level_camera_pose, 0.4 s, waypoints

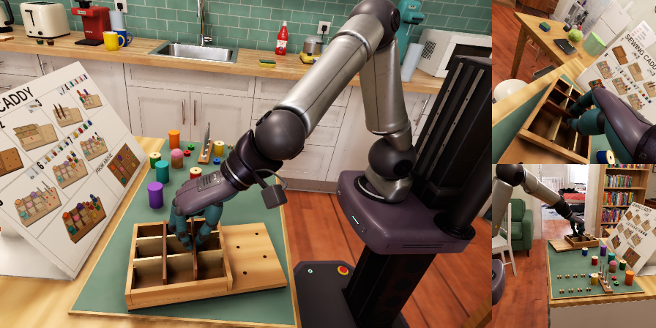R -54 385 363, -7 100 1, -98 -7 -18, 0, tips 15 41 125, 23 54 126, 7 55 125, -10 43 56, -22 42 51. Base. Camera 1310, 5 52 85, 100 -10 0
R487596341493600501402493482000t500500500i500500500m500500500r500500500l500500500 B500500500

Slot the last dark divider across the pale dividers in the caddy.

R487599341493600501402493482000t503523491i498488495m498489494
